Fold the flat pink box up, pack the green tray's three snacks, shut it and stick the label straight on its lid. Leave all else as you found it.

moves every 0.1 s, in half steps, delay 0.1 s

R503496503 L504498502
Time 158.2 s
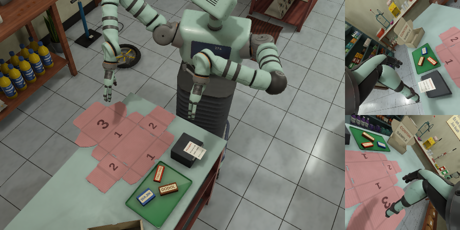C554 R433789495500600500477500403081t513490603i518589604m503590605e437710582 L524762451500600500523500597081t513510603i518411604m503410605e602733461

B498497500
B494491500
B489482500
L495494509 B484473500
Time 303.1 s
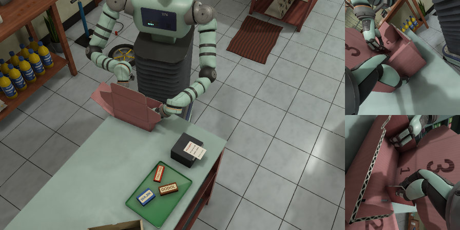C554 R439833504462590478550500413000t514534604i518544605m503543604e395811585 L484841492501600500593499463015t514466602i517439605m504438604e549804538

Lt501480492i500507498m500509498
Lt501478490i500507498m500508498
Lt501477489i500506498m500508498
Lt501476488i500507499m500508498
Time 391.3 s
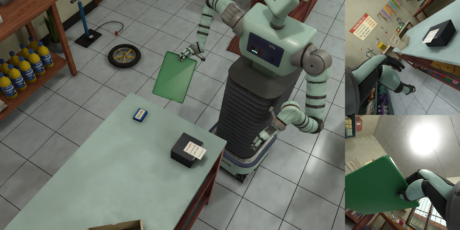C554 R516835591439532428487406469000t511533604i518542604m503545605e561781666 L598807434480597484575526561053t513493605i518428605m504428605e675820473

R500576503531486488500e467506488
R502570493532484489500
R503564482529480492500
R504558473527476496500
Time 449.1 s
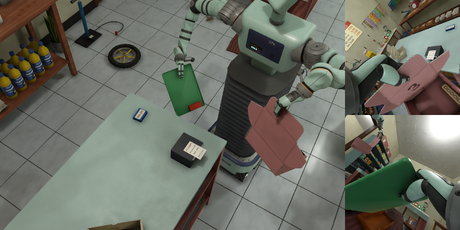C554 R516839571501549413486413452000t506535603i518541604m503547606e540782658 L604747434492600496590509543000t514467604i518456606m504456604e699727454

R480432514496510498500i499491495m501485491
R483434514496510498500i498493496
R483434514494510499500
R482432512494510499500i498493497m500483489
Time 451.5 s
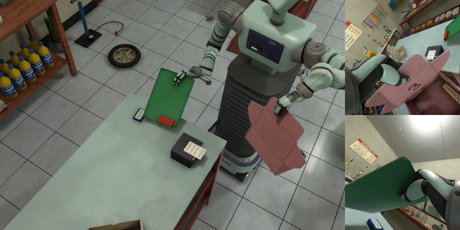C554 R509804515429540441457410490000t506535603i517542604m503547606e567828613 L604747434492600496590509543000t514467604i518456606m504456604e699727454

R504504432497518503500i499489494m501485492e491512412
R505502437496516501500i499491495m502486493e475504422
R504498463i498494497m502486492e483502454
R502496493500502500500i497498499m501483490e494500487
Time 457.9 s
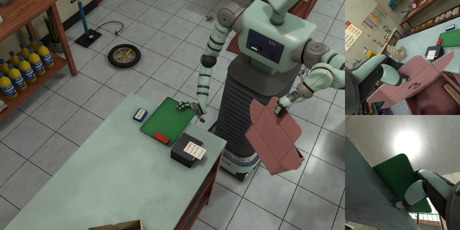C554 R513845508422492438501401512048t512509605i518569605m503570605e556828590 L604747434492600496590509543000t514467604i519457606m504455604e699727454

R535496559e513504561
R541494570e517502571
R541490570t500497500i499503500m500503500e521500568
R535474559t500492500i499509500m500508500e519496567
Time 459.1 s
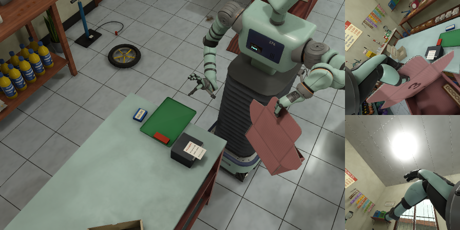C554 R526815530422493438500401512081t512483600i518596601m503596602e561823626 L604747434492600496590509543000t514467604i519457606m504455604e699727454

hold
hold
hold
hold
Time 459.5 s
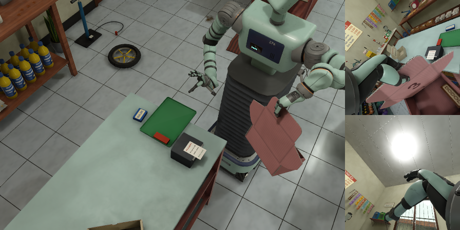C554 R526813530422492438500401512081t512483600i518596601m503596602e560822627 L604747434492600496590509543000t514467604i519457606m504455604e699727454

Lm500506497
R500496497500498500500
R498494488501494502500
R497494474505488503500
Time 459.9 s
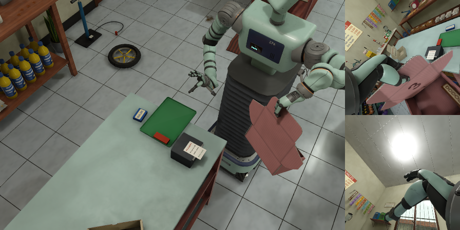C554 R526813528424492436501401512081t512483600i518596601m503596602e559822626 L604747434491600496590509543000t514467604i519457606m503456604e699727454

R497492458510482502500e477500485
R497490446513478503500e476502480
R497490436517472502500e467500475
R498492424521464501500e459496472
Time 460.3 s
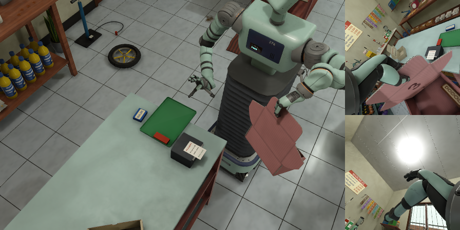C554 R526811516435497424502400502081t512483600i518596601m503596602e553823622 L604747434492600496590509543000t514467604i519457606m503456604e699727454

R502492416523460500500e452494467
R505492414527458499500e447490463
R509492413533454496500e443486461
R512494416539452494500e440480458
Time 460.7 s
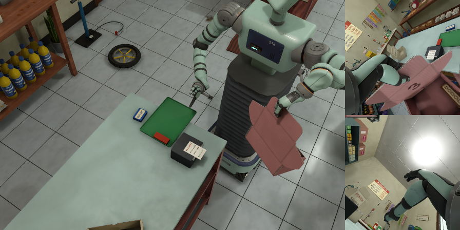C554 R527811496463515409503402482081t512483600i518596601m503596602e542821613 L604747434492600496590509543000t514467604i519457606m503456604e699727454

R515494423541450493500e439476454
R517494435545452492500
R520494448551454493500
R518490462552456494500e438460449
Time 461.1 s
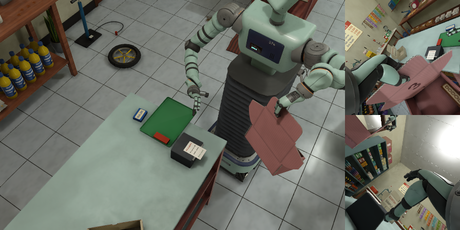C554 R532812480497547412510413452081t512483600i518596601m503596602e529815603 L604747434492600496590509543000t514467604i519457606m503456604e699727454

R515486477555460494500e441456450
R512482493556466499500e445452452
R508478507555472502500e449448453
R502474519553476506500e455448457
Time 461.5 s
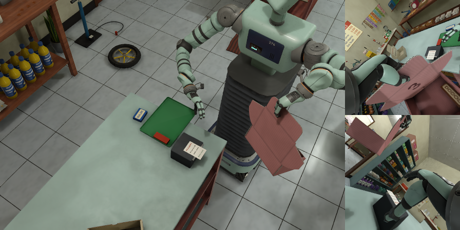C554 R536810478518579441524438425081t512483600i518596601m503596602e518805592 L604747434492600496590509543000t514467604i519457606m503456604e699727454

R494470528550480508500e462448459
R488468533547484511500e467450462
R482466535543488514500e469452466
R479464535537492517500e475454469
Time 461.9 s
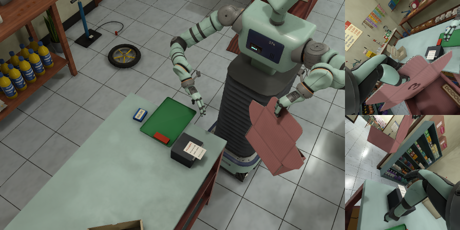C554 R533804486516595475538470412081t512483600i518596601m503596602e510794585 L604747434492600496590509543000t514467604i519457606m503456604e699727454

R478464533532494518500e480458475
R480466532527496517500e485464479
R480472526520498515500e489472483
R484476521514498511500e491476486
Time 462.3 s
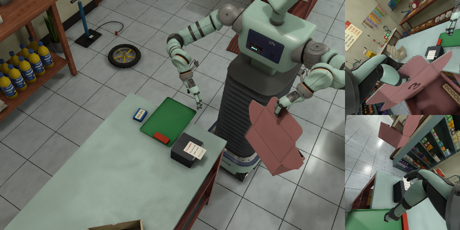C554 R528797493505600495543493410081t512483600i518596601m503596602e507786580 L604747434492600496590509543000t514467604i519457606m503456604e699726454

R487482516510498510500e494482489
R493488511507500505500e497492493
hold
hold
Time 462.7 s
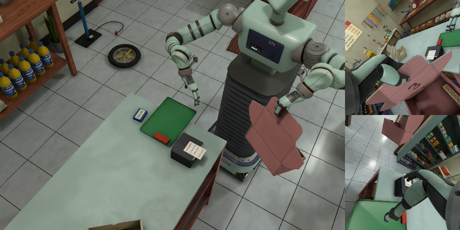C554 R526795495500600500543500410081t512483600i518596601m503596602e506784579 L604747434492600496590509543000t514467604i519457606m503456604e699727454

hold
hold
Li497511496
hold
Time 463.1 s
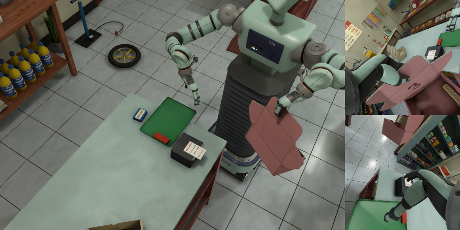C554 R526795495500600500543500410081t512483600i518596601m503596602e506784579 L604747434492600496590509543000t514467604i519456606m503456604e699727454

hold
B503498502
R501498504 B510492510
R497500503 B521484520
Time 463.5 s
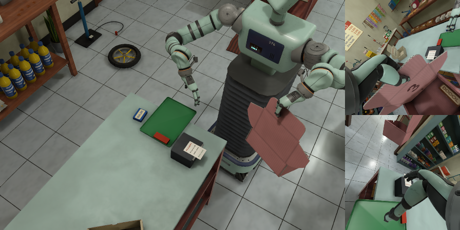C554 R526795493500600500545500410081t512483600i518596601m503596602e503784577 L605746433491600496589510544000t514467604i517457606m503457604e698727455

R490502500500500500500 B532477529
B541471536
B546467540
R499500498 B548465543
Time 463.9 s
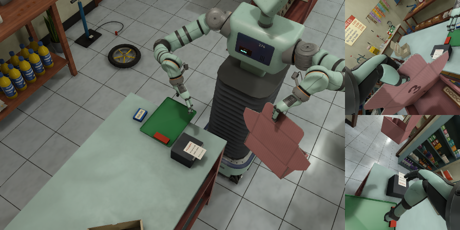C554 R512795477500600500554500416081t512483600i518596601m503596602e483784558 L597747425492600495584509553000t514467604i517457606m503457604e689727456

B547466543
Lt501482492i500511495 B544469539
B538474534
B529479526
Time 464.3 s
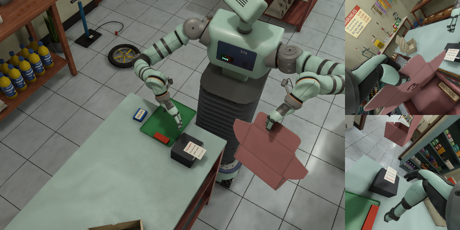C554 R501796456500600500564500423081t512483600i518596601m503596602e462784533 L591747416493600494577509563000t514467604i519457606m503457604e680727458

B518486517
B507495507
hold
hold
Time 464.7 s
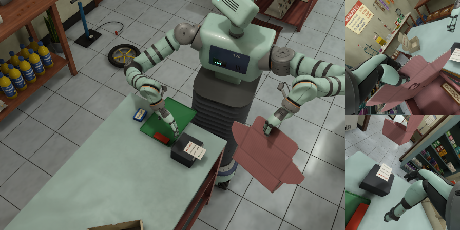C554 R499795451500600500566500425081t512483600i518596601m503596602e457784527 L591746413493600494575509566000t514467604i519457606m503457604e678726459

hold
hold
hold
hold
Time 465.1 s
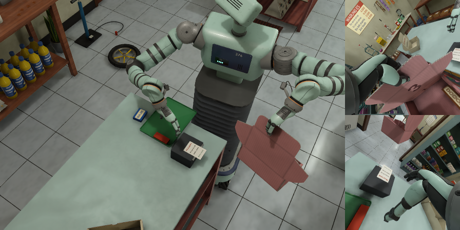C554 R500795451500600500566500425081t512483600i518596601m503596602e458784527 L591747413493600494575509566000t514467604i519457605m503456604e677727458

hold
hold
hold
R488526523500490500500t500504502i500497502m500497502
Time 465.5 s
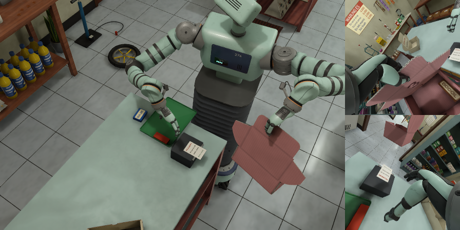C554 R500795451500600500566500425081t512483600i518596601m503596602e457784527 L592746413493600494575509566000t514467604i519457605m503457604e677727458

R473556543500478500500i500498501m500499500
R468564549500476500500t500508503i500495502m500497501
R468564549500476500500t500501500i500497501m500499500
R474568544500478500500t500504501i500496502m500498501e512542547
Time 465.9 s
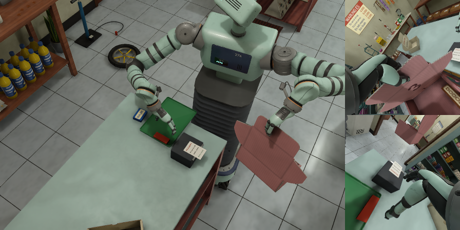C554 R493809461500600500578500437081t512488602i518592602m503593603e457792539 L591747413493600494575509566000t514467604i519457605m503456604e677727458

R481572536500482500500t500507502i500494502m500497501e519544539
R489576524500488500500t500510502i500493502m500496501e523542528
R496582511501494502500t500497499i500501499m500501500e528544519
R501584504i500505498m500502500e533544512
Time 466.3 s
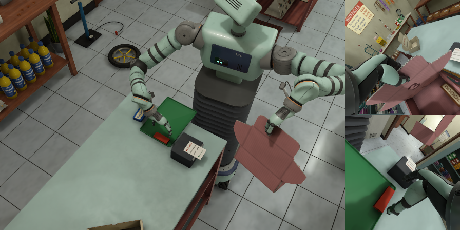C554 R490827466500600500584500445081t512495604i518586604m503590604e462802546 L591747413493600494575509566000t514467604i519457605m503456604e677727458

R504578502t500492498m500502500
R503558500
R501534502t501500501i500501500m500498501
R500516503t501503502i500498502m500495502
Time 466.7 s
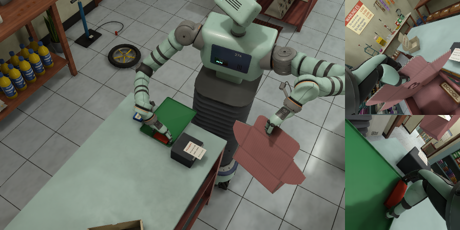C554 R491841466500600500584500445081t512487602i518591602m503592604e467808548 L591747413493600494575509566000t514467604i519457605m503457604e677727458

Rt500505502
R501498502t500505502i500496502m500496501
Rt500504501i500495502m500495500
Ri500495501
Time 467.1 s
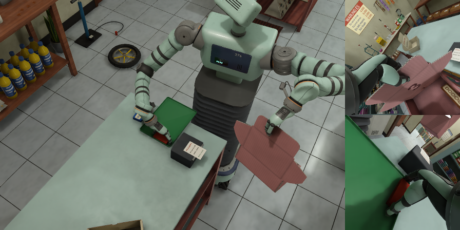C554 R491842466500600500584500445081t513492604i518587605m503585605e468808548 L591747413493600494575509566000t514467604i519457605m503457604e677727458

Rt500503501m500496500
Rt500500501i500501500m500495500
Rt500503501i500498501m500499500
Rt500508502i500494502m500498500
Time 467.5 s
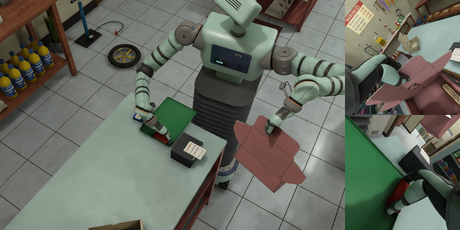C554 R491842466500600500584500445081t513492604i518587605m503584605e468808548 L591747413493600494575509566000t514467604i519457605m503456604e677727458

Rt500513503i500491502m500497500
Rt500513503
R500498503i500492501m500495500
R500492503
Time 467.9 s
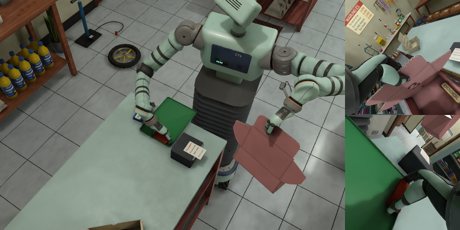C554 R491842466500600500584500445077t513494605i518584606m503583605e468808548 L591747413493600494575509566000t514467604i519457605m503457604e677727458

R497454505499502498500t500512502
R492420509499506498500
R482438525500518500500e476478525
R470470540500530500500
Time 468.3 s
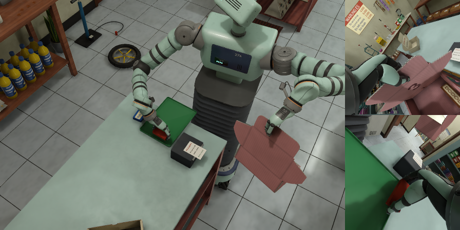C554 R488830468500600500580500440076t513495605i518583606m503583605e463803551 L591747413493600494575509566000t514467604i519457605m503457604e677727458

R462488546500536500500
R462496546500536500500
R462498546500536500500
R464498545500536500500e506500562 Lt501482493m501506497
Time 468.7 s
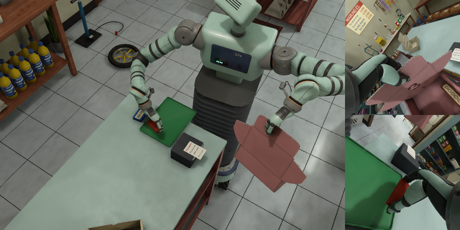C554 R480829478500600499560500420075t513495605i518583606m503583605e461803566 L591747413493600494575509566000t514467604i519457605m503456604e677727458

R464498545500534500500e509502559
R464498545500534500500e511498558
R465498546500536500500e513496557
R465496546500536500500e516496554
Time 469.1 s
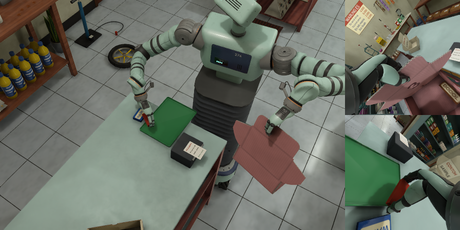C554 R472829488500600499536499407075t513495605i518583606m503583605e464802580 L591747413493600494575509566000t514468605i519457605m504457604e677727458

R464496545500536500500e517496550
R464498545501536502500e518496547
R464498545503534500500e518496545
R464498545500534500500
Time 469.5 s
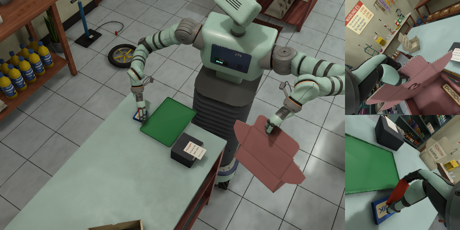C554 R462829499500600500506500400075t513495605i518583606m503583605e468801591 L591747413493600494575509566000t514468605i519457605m504457604e677727458

R464498545500536500500
R467496545500536500500
R465496546501536502500
R464498545501536502500e527504530
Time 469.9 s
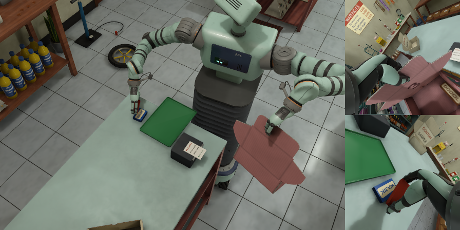C554 R455829508500600500481500402075t513495605i518583606m503583605e474800601 L591747413493600494575509566000t514468605i519457605m504457604e677727458

R466498543500536500500e529506526
R466506543500534500500e529508523
R475538533501526502500
R485566520501516502500
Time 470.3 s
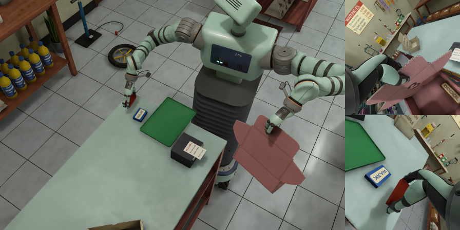C554 R448835517500600500456500410075t513495605i518583606m503583605e481803605 L591747413493600494575509566000t514468605i519457605m504457604e677727458

R493556511
R498536504t500507501i500495501
R501516502t500502500i500498500m500499500
R503504500t500499500i500501500m500501500
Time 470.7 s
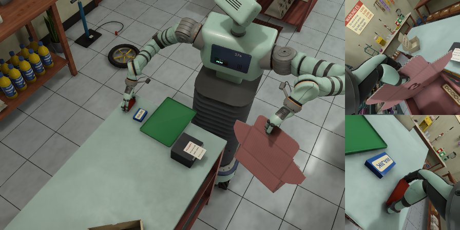C554 R447842517500600500455500411076t513494604i518583605m503583605e486807605 L591747413493600494575509566000t514468605i519457605m504457604e677727458

R501500502t500499500i500502500m500502500
R501492502t500499500i500502500m500502500 Lt502481492m500505497
R506456501t500499500i500502500m500503500
R512424498499494498500t500496498i500505498m500507499e467470504
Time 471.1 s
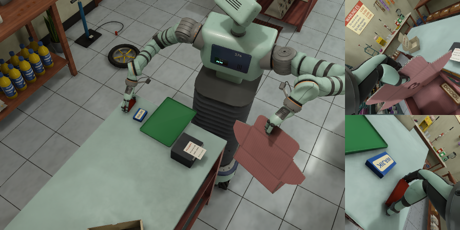C554 R448836517500600500456500410081t513492604i518587605m503586605e484805606 L591747413493600494575509566000t514467605i519457605m504456604e677727458

R532438492499482496500t500491495i500509495m500511496e471474503
R554470484499472493500t500492496m500509497
R562490481499468493500t500494497
R563498480497466493500i500503499
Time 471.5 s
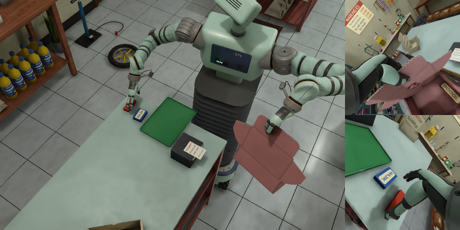C554 R458830514504600500472501404081t513484600i518594601m503596602e479801606 L591747413493600494575509566000t514467605i519457605m504456604e677727458

R565500481497464493500
R565500481498466491500e489502486
R565502481498466491500e489506480
R565500481498466491500e487506477
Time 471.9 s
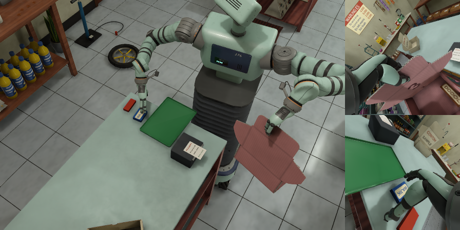C554 R472831509509600500499500400081t513483600i518596601m503596602e477801603 L591747413493600494575509566000t514467605i519457605m504456604e677727458

R565500481498466491500e484506474
R562500481498466491500e483506470
R562500481498466491500e484508467
R565500481498466491500e484510464
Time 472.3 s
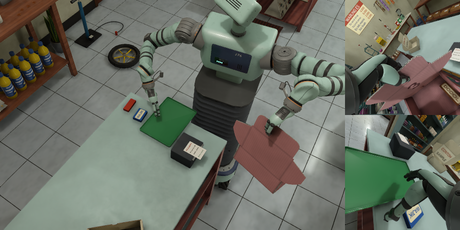C554 R486832505515599502525499403081t513483600i518596601m503596602e474803597 L591747413493600494575509566000t514467605i519457605m504456604e677727458

R565500481498466491500e484512459
R562504481499468493500e490516456
R553520483499472493500e501524460
R544532488498476494500
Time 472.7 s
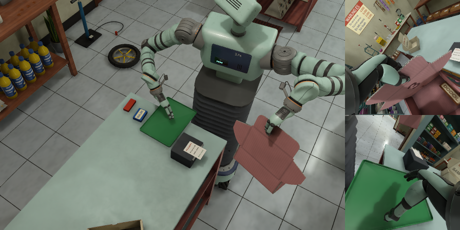C554 R501835500519598506549496413081t513483600i518596601m503596602e472807588 L591747413493600494575509566000t514467605i519457605m504456604e677727458

R526522494497486497500
R509504498499496498500
R501498502
hold
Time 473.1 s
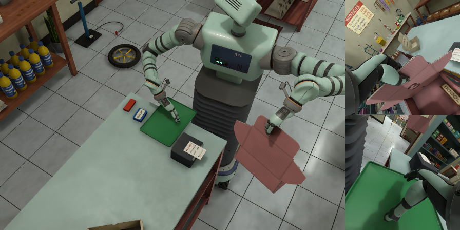C554 R503837499520598506553495415081t513483600i518596601m503596602e473809586 L591747413493600494575509566000t514467605i519457605m504456604e677727458

hold
hold
hold
R498498501
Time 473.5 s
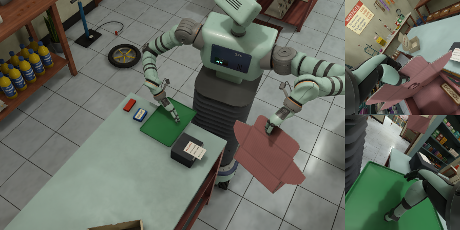C554 R503837499520598506553495415081t513483600i518596601m503596602e473809586 L591747413493600494575509566000t514467605i519457605m504456604e677727458

hold
hold
hold
R497512497
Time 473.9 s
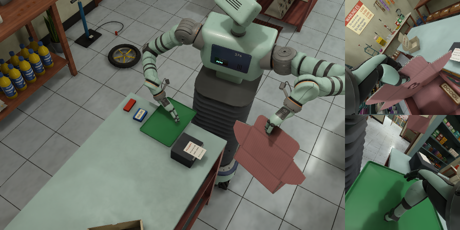C554 R503837499520598506553495415081t513483600i518596601m503596602e473809586 L591747413493600494575509566000t514467605i519457605m504456604e677727458

R495526494
R496524495
R496516495
R488506482500500503500 Lt503481492
